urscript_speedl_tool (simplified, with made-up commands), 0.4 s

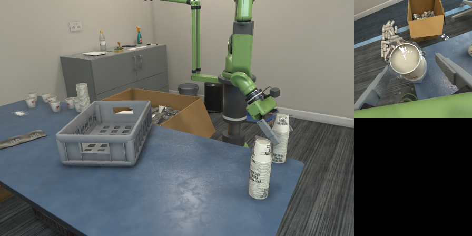R 334 396 798, 52 73 -44, -64 0 -77, 104. Camera 491, -1 38 93, 100 3 0

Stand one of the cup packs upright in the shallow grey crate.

speedl(in_tool([0.000, 0.000, 0.000, 0.00, 0.00, 0.00]), a=5)
rq_move(98)
